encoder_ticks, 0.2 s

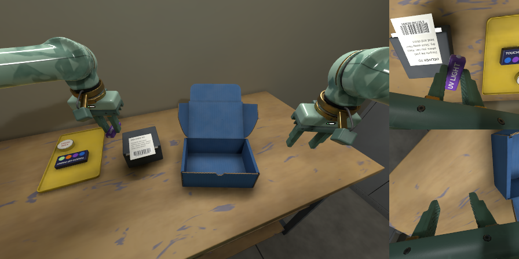R joints 107 61 -82 113 125 -115 96, 517 -293 146, 18 -2 -98, 10 100 0, 50. L joints 125 45 -109 95 127 -95 77, 581 252 145, 15 -1 -99, -1 100 -1, 23. Torso joints 211. Base. Head 0 40. Camera 209 0 453, 76 0 -64, 0 -100 0
3270,2738,1114,3334,3468,744,3135,50,3475,2565,812,3135,3494,963,2924,23,211,0,0,2048,2048,2504

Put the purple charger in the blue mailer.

3270,2738,1114,3335,3468,744,3134,50,3491,2501,805,3203,3495,993,3036,18,211,0,0,2048,2047,2504
